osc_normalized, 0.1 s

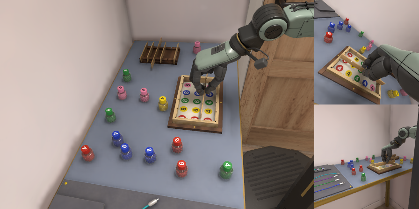R 178 362 64, 3 8 -100, 41 91 9, 0, tips 20 48 148, 30 65 149, 7 65 149, -13 51 67. Base. Camera -350 592 574, 70 -9 -71, -21 -97 -8

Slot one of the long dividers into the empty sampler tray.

[0.001, 0.002, -0.004, -0.006, 0.003, 0.014, 1.00, 0.000, 0.000, 0.000, 0.000, 0.000, 0.000, 0.000, 0.000, 0.000, 0.000, 0.000, 0.000, 0.000, 0.000, 0.000]
